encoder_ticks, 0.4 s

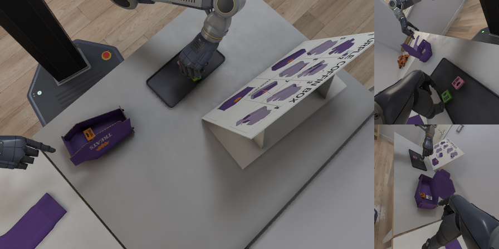R joints 16 8 -6 109 40 -97 -57, 414 -142 103, 5 8 -100, 51 85 9, 71, tips 15 -12 123, 15 105 124, 6 43 74, -10 40 66, -22 39 59. L joints 45 29 -8 74 43 -112 -119, 436 359 49, 22 1 -97, 0 100 1, 19, tips 15 -23 124, 15 -71 125, 6 -43 74, -10 -40 66, -21 -39 59. Torso joints 585. Base. Camera 758 126 916, -22 14 -97, 54 84 0
2232,2143,1982,3283,2505,946,1398,71,15,-12,123,15,105,124,6,43,74,-10,40,66,-22,39,59,2555,2375,1952,2887,2541,778,695,19,15,-23,124,15,-71,125,6,-43,74,-10,-40,66,-21,-39,59,585,0,0,2048

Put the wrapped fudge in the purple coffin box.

2232,2143,1982,3283,2505,946,1398,71,15,-12,123,16,106,124,6,43,75,-10,40,65,-22,39,59,2556,2369,1951,2879,2538,789,686,19,15,-23,124,15,-70,125,6,-43,74,-10,-41,66,-21,-39,59,585,0,0,2048
